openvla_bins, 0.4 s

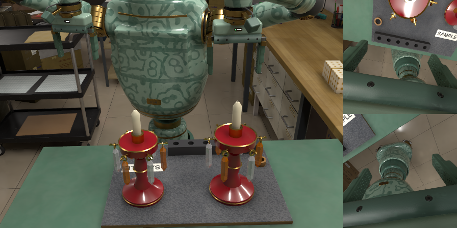R -287 -185 1043, 3 87 50, -96 -11 26, 110. L 159 -116 860, 4 87 49, -100 2 3, 110. Base. Camera 670, -3 -87 -50

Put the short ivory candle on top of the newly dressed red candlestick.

done
